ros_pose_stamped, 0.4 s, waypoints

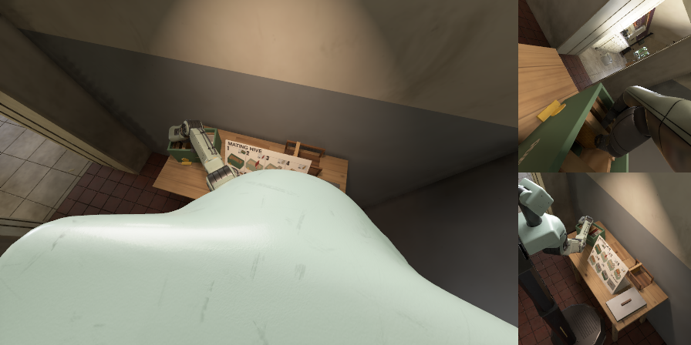R 534 572 129, 36 14 -92, -21 98 6, 6, tips 20 38 149, 21 73 151, 8 54 76, -13 51 68. Base. Camera 87 15 966, 39 10 -91, 25 -97 0
pose: {position: {x: 0.5336, y: 0.5723, z: 0.1286}, orientation: {x: -0.098, y: 0.975, z: 0.051, w: 0.191}}
gripper: {position: 0.0064}
thumb: {thumb_x: 0.0197, thumb_y: 0.0382, thumb_z: 0.1486}
index: {index_x: 0.0209, index_y: 0.0735, index_z: 0.1508}
middle: {middle_x: 0.0081, middle_y: 0.0540, middle_z: 0.0756}
ring: {ring_x: -0.0134, ring_y: 0.0512, ring_z: 0.0677}
base: {forward: 0.0000, left: 0.0000, turn_left: 0.000}

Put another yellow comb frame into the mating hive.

pose: {position: {x: 0.5339, y: 0.5707, z: 0.1292}, orientation: {x: -0.097, y: 0.975, z: 0.051, w: 0.191}}
gripper: {position: 0.0089}
thumb: {thumb_x: 0.0195, thumb_y: 0.0362, thumb_z: 0.1487}
index: {index_x: 0.0208, index_y: 0.0751, index_z: 0.1501}
middle: {middle_x: 0.0081, middle_y: 0.0540, middle_z: 0.0761}
ring: {ring_x: -0.0134, ring_y: 0.0510, ring_z: 0.0674}
